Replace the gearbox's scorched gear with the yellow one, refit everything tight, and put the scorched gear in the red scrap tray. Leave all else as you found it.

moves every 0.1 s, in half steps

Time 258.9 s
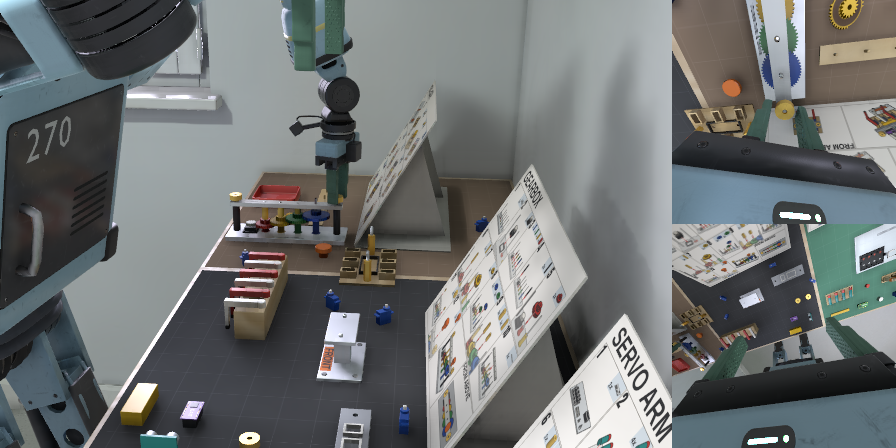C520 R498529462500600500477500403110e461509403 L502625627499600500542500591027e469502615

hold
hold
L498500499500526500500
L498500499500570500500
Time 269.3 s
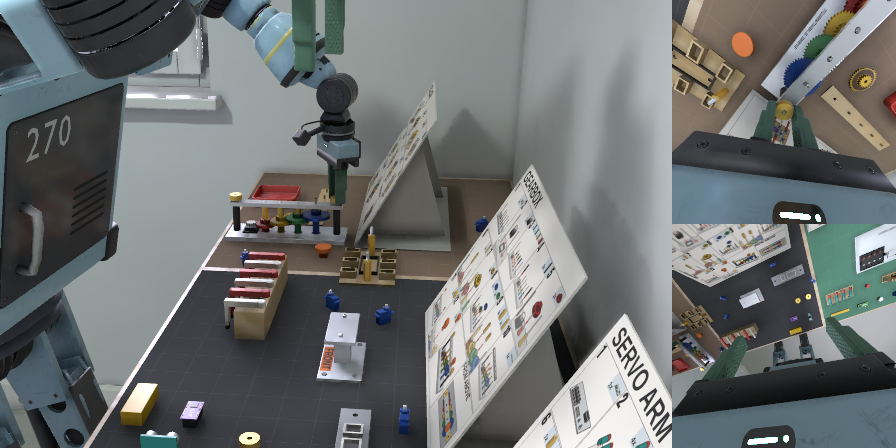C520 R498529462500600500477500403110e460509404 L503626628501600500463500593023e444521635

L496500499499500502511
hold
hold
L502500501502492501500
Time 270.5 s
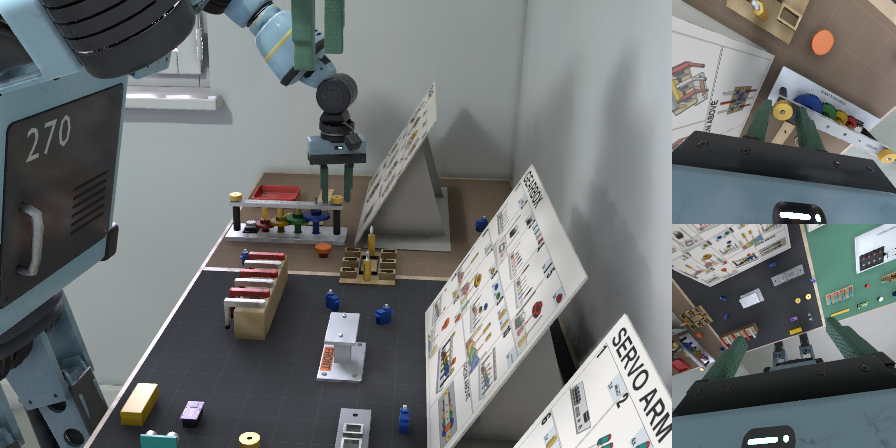C520 R498529462500600500477500403110e460508403 L502626628500600500403500476034e445519635

L501500498500394500500
L500500500500394500500e508492496
L500500500502394501500
L500500500502394501500e513486492
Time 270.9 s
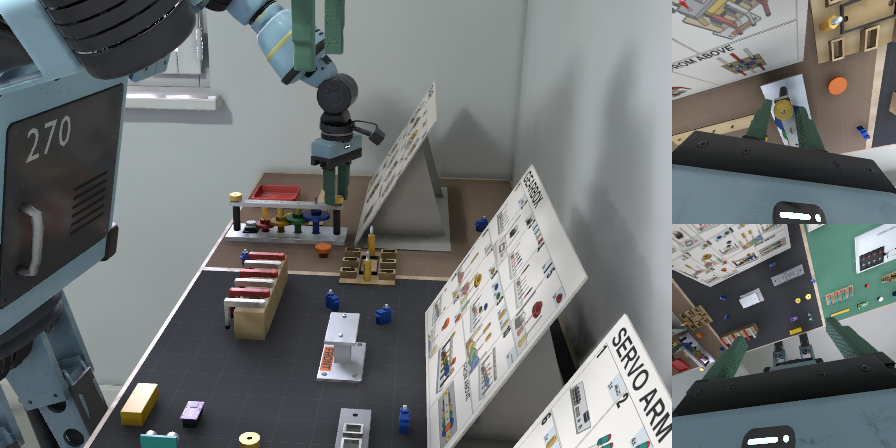C520 R498529462500600500477500403110e461509403 L502626627499600500451500413034e447518634

L500498500501394498500
L500500500501394498500
L500500500500394500500
L500500500500394500500e517486490
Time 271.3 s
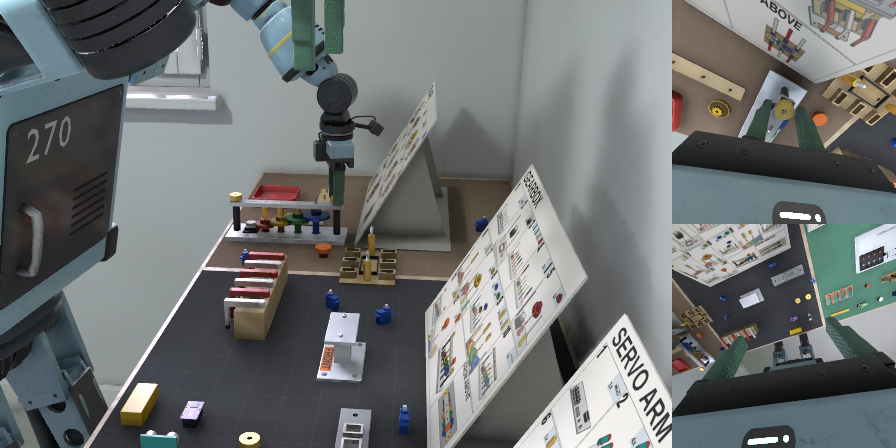C520 R498529462500600500477500403110e461509403 L502626628500600500528500404034e449515632

L500500500501394498500
L503500500501394498500
L500502500500394500500e521484485
L502498501500394500500
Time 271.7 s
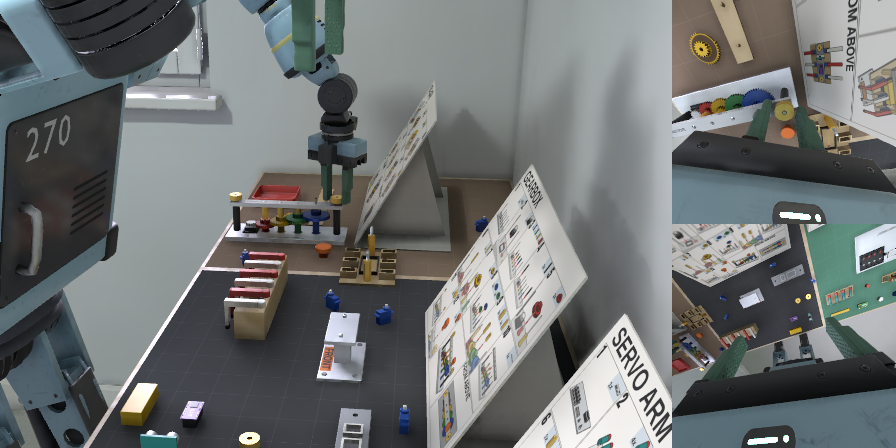C520 R498529462500600500477500403110e460509403 L502626628500600500589500454034e453511629

L500498500500394500500
L500500500501394498500e526476477
L500500500501394498500
L501500498500394500500
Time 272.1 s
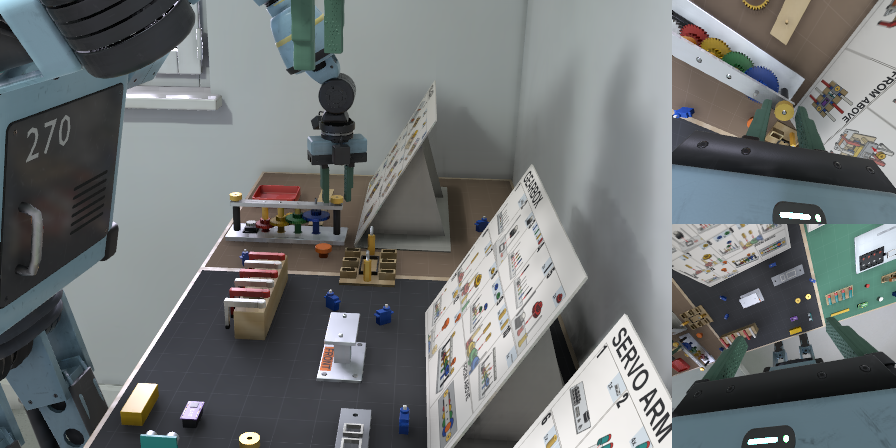C520 R498529462500600500477500403110e460508404 L502626628500600500595500532034e459507624

L501500498500394500500e533484472
L500500500501402498500
L500498500501440498500
L500500500500478500500
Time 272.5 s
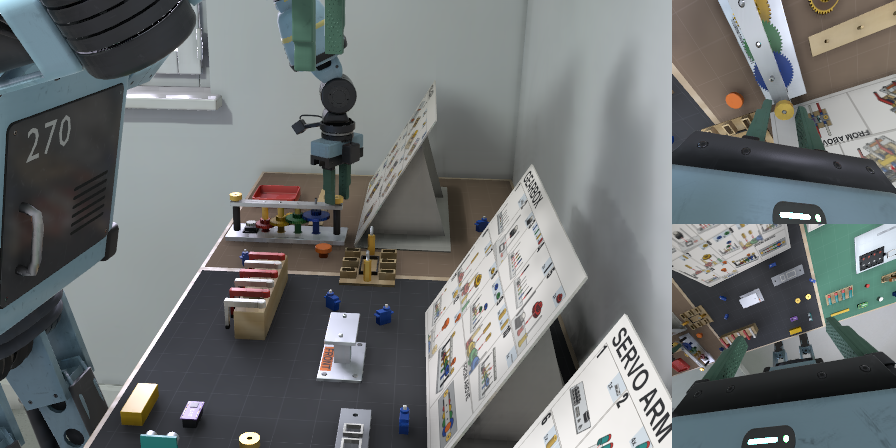C520 R498529462500600500477500403110e460509403 L502626627500600500562500579034e465504619

L500500500
hold
L500500500500502500479
hold
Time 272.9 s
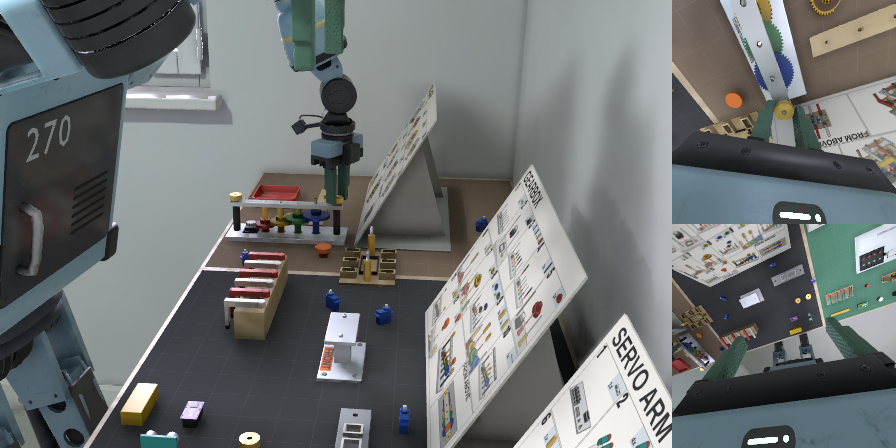C520 R498529462500600500477500403110e460508404 L502626628500600500562500579025e465504619

hold
hold
L500500500500508500500
L500500500500546500500
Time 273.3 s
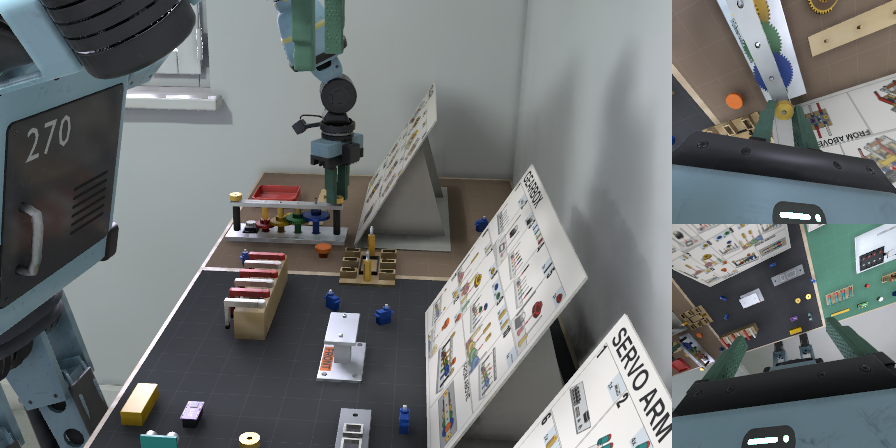C520 R498529462500600500477500403110e460509403 L502626628500600500567500574024e465504619

L498500499499586502500
L498500499499604502500e471516526
L498500499499608502500
L498500499499608502500
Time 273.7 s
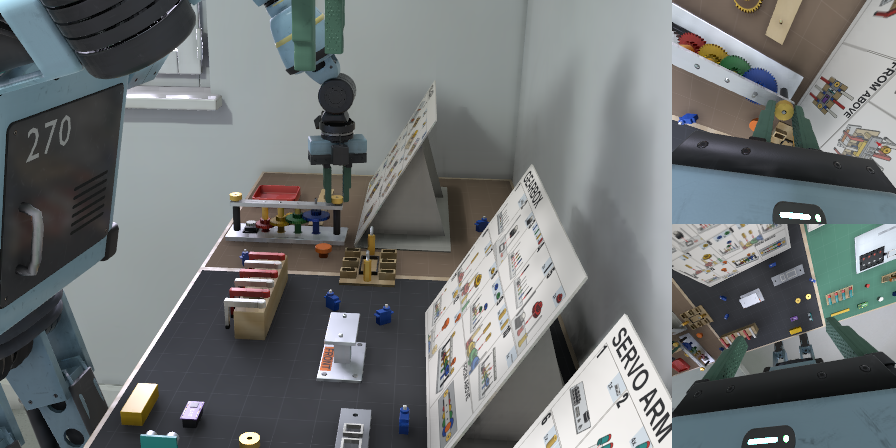C520 R498529462500600500477500403110e460509403 L502626628500600501600500505024e459507625

L498500499499606502500e474522523
L498500499499606502500
L498500499499608502500
L497500500499608502500e478520516
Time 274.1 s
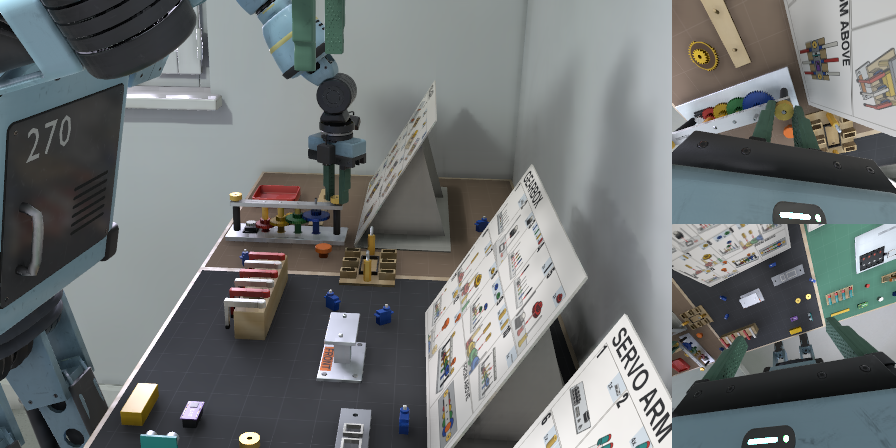C520 R498529462500600500477500403110e460509403 L502626627501600500572500431024e452511630

L497500500500608503500
L497500500500608503500
L498500499500608503500e486516509
L498500499499608502500
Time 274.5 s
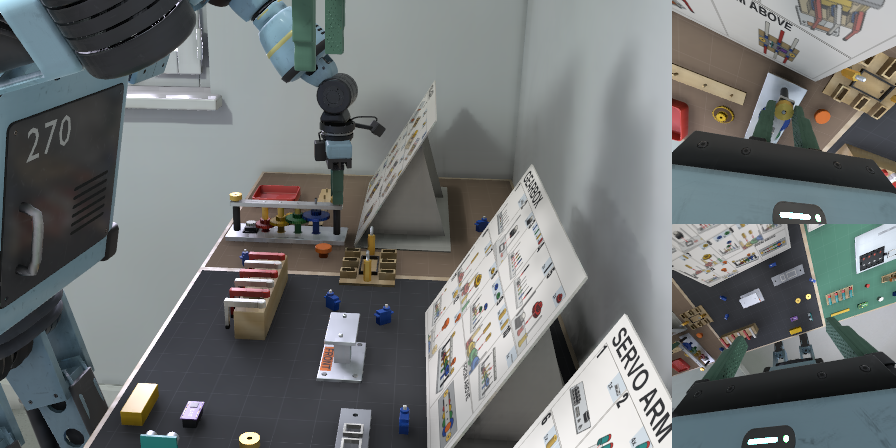C520 R498529462500600500477500403110e460509403 L502626628500600500499500400024e449515632

L497500500499608502500e491510506
L497500500499608502500
L498500499499608502500
L498502499499608502500
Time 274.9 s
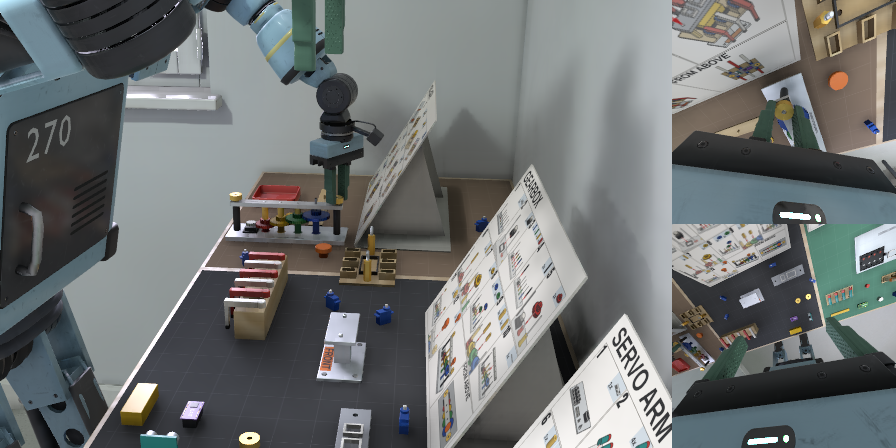C520 R498529462500600500477500403110e460509403 L502626628501600500426501432024e446518634

L498502499499608502500e495510504
L497502500499608502500
L497502500499608502500
L497502500500608503500
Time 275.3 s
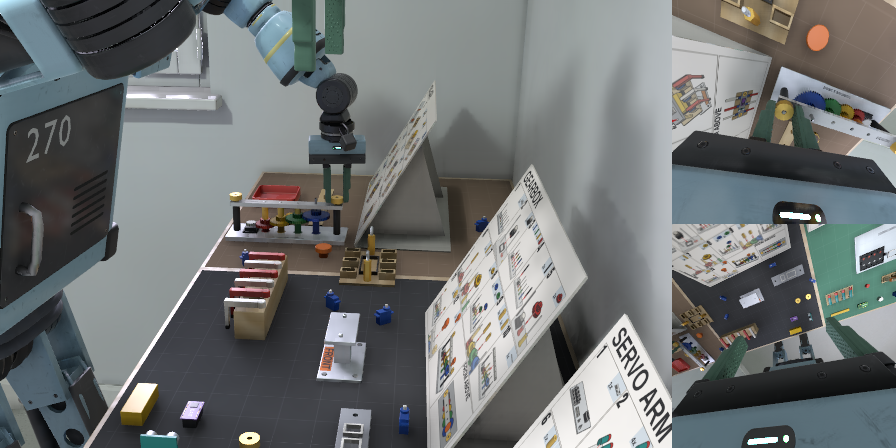C520 R498529462500600500477500403110e460509403 L502626628501600500400501508024e445519635

L497502500500608503500e499506502
L497502500500608503500
L497502500500608503500
L497502500500608503500
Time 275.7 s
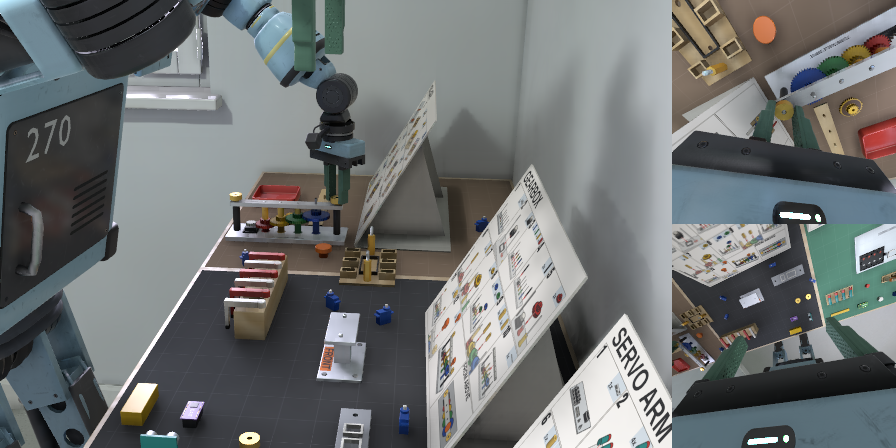C520 R498529462500600500477500403110e460509403 L502626628501600500438500578024e444520635

L497502500500600503500
L497502500500564503500
hold
hold
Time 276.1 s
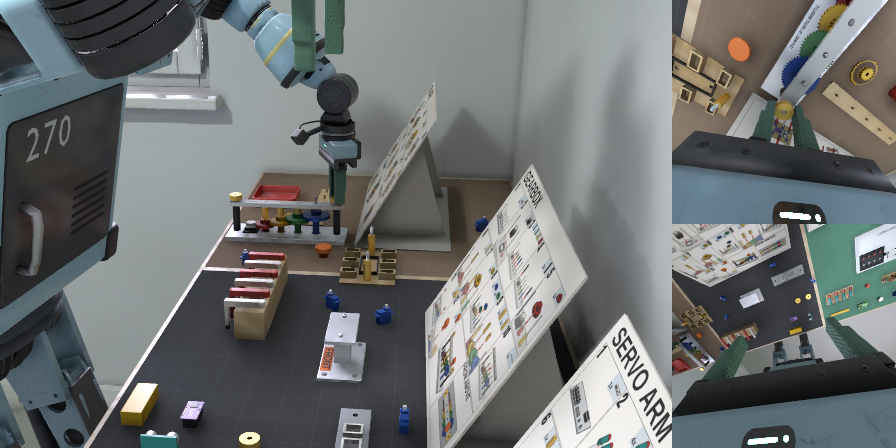C520 R498529462500600500477500403110e460509403 L502626628500600500472500596024e443521636

hold
L497502500500500500515
L497502500500500500510
hold
L500498500
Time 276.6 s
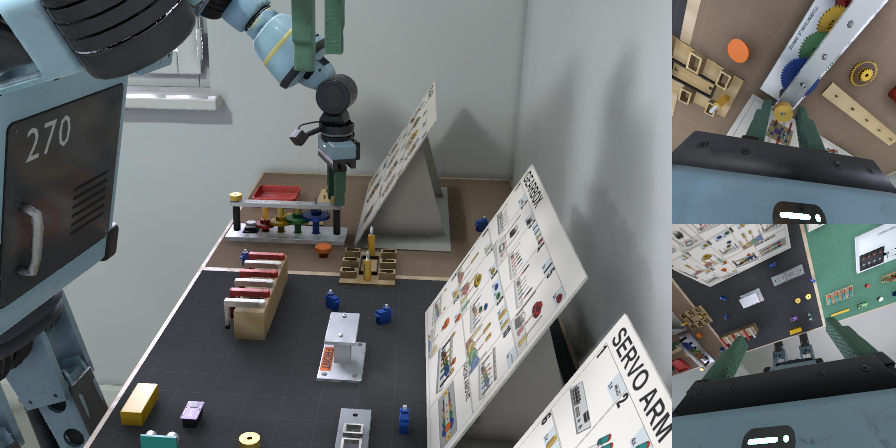C520 R498529462500600500477500403110e460509403 L502626628500600500472500596034e443521635

L500498500500476500500
L500500500500434500500
L502500501502406501500e507494497
L502500501502398501500
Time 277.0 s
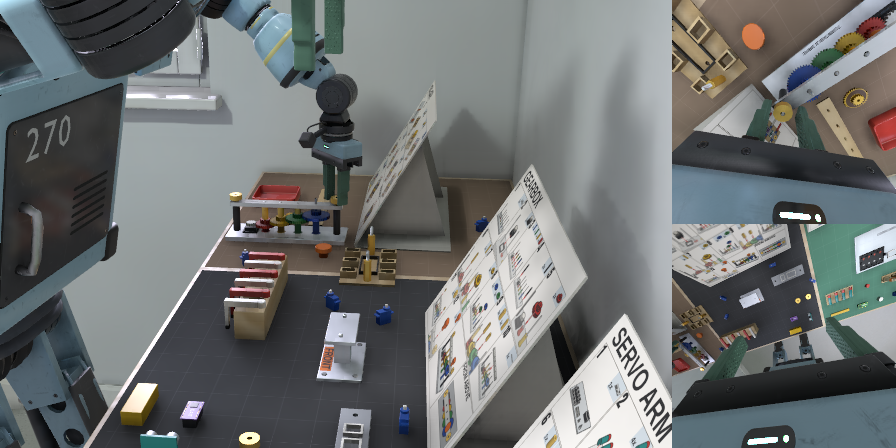C520 R498529462500600500477500403110e460509403 L502626628500600500435500576034e444521635

L501500498501396498500
L501498498501396498500
L500500500500396500500
L500500500500396500500
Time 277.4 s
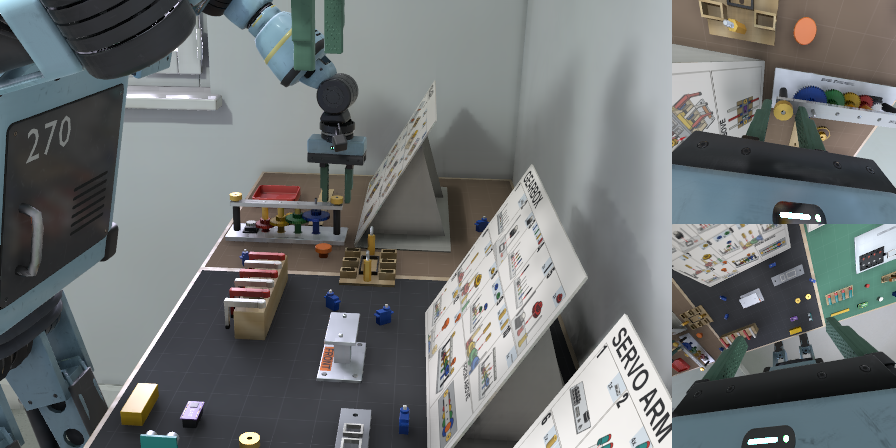C520 R498529462500600500477500403110e461509403 L502626627500600500400500508034e445520635

L500500500500396500500e508490496
L500500500501396498500
L500500500503398500500
L500500500500398500500
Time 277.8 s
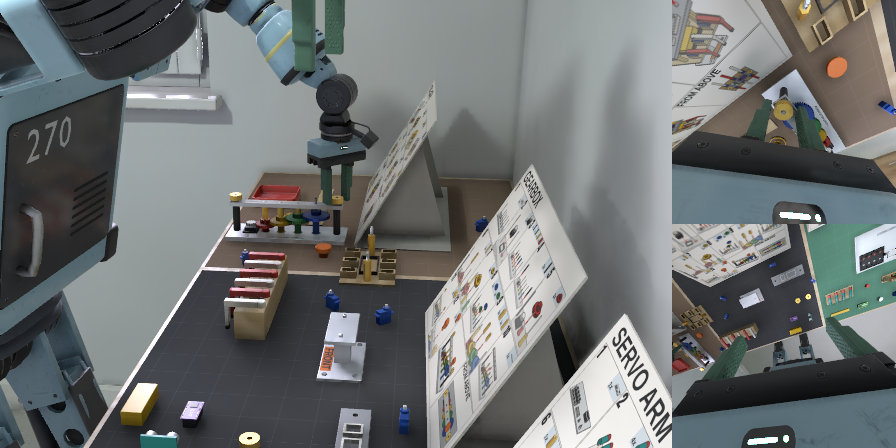C520 R498529462500600500477500403110e461509403 L502626627500600500424500435034e446518634

L500500500500396500500
L499500502500396500500e512488494
L500500500500396500500
L501500498501396498500
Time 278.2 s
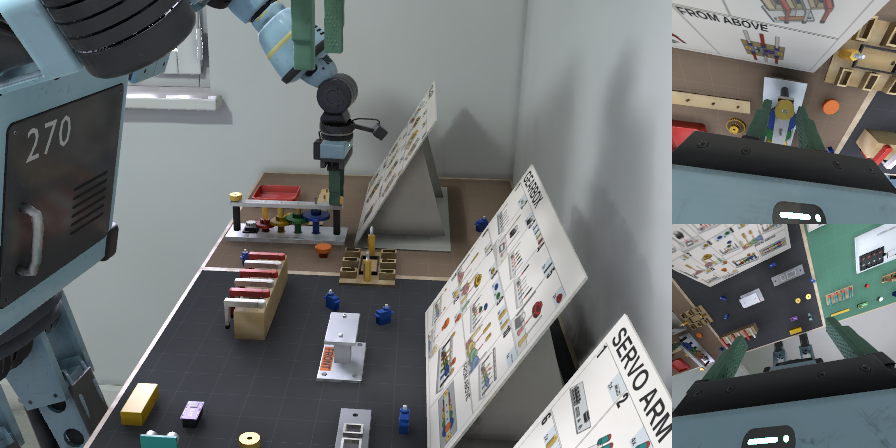C520 R498529462501600500477500403110e460508404 L502626628500600500492500400034e448516633

L498502499500420500500
L500498500500462500500
hold
L500500500
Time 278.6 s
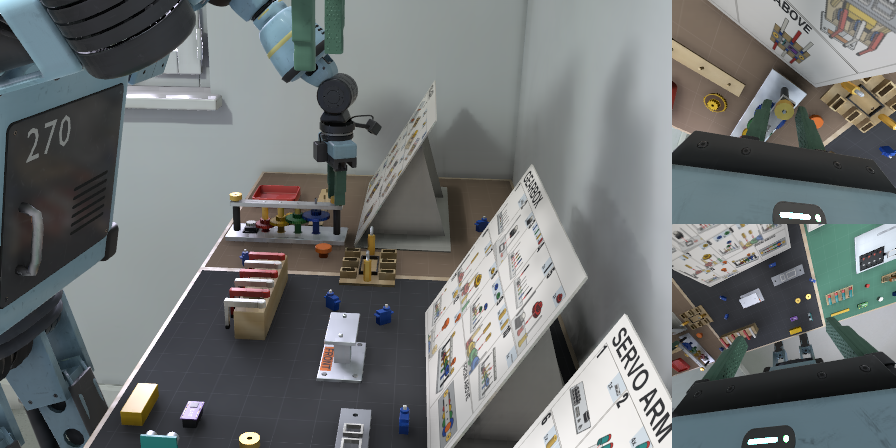C520 R498529462500600500477500403110e461509403 L502626627500600500529500404034e449515632

hold
L500500500500500500479
hold
hold
hold
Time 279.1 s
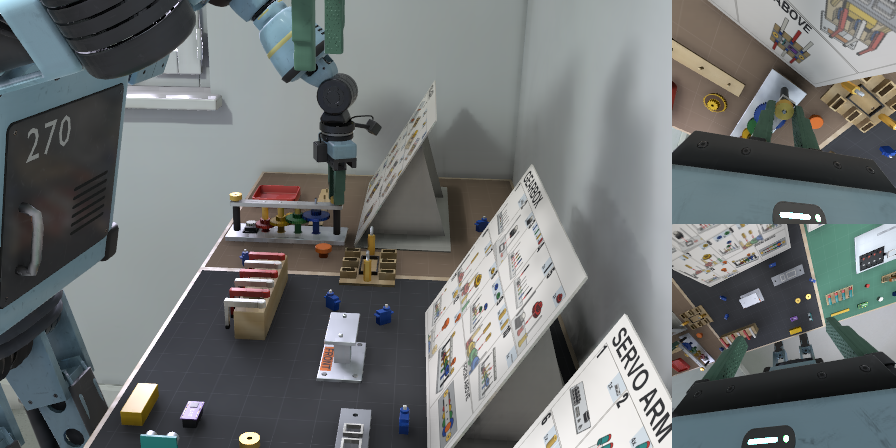C520 R498529462500600500477500403110e460509403 L502626627500600500529500404024e449515632

L500500500500524500500
L500500500500564500500e496502502
L500500500500590500500
L500500500499600502500
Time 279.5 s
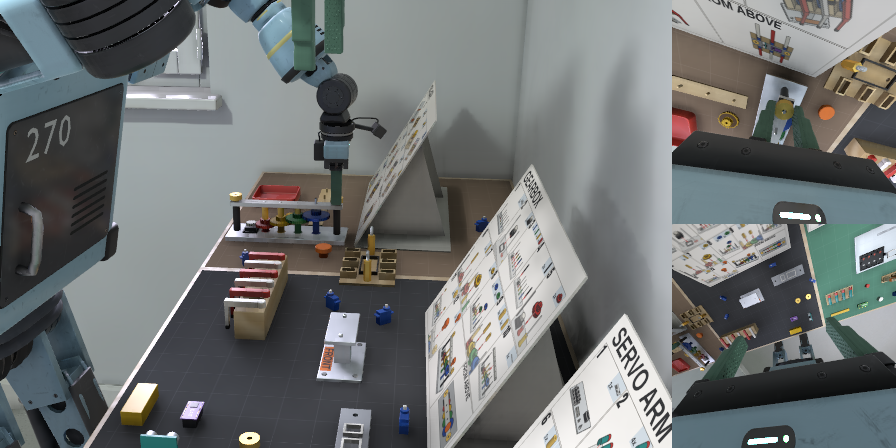C520 R498529462500600500477500403110e460508404 L502626628500600500498500400024e448516633

L500500500499600502500
L500500500499600502500e495508504
L498500499499602502500
L500500497499600502500
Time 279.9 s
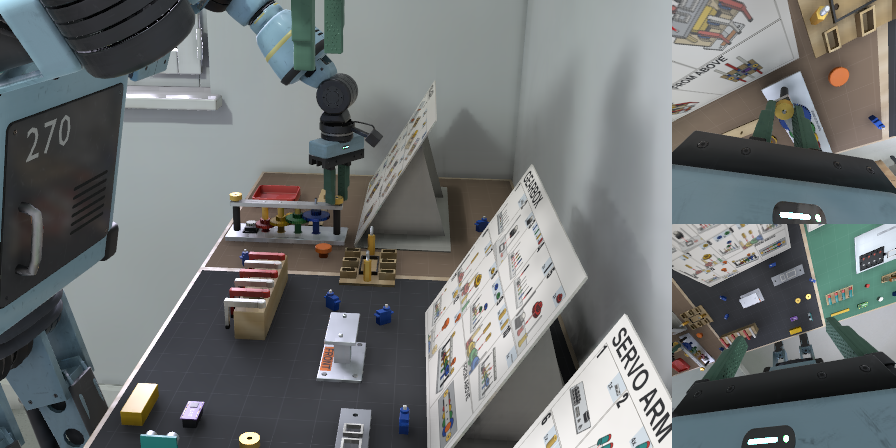C520 R498529462500600500477500403110e460508403 L502626628500600501423501436024e446518634

L500500497499600502500
L498500499499602502500
L497500498498602503500
L497500498498600503500e499504502
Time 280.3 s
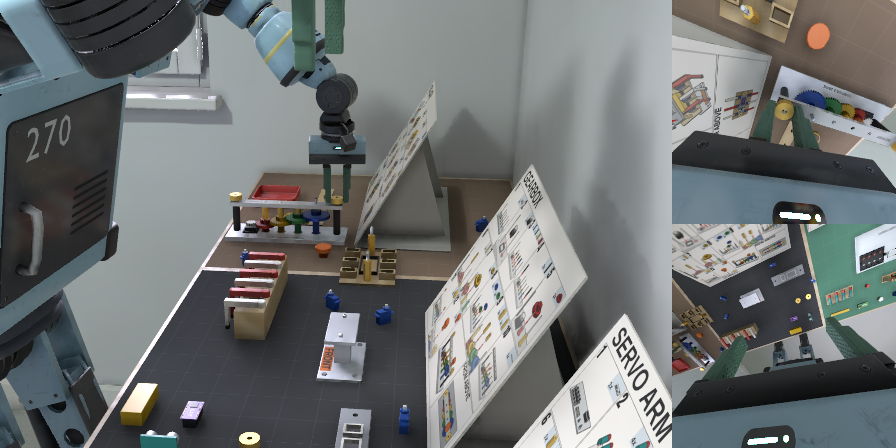C520 R498529462500600500477500403110e460508403 L502626628501600501400501508024e444520635

L497500498499600502500
L497500498499600502500
L497500498499600502500
L497502498500600503500
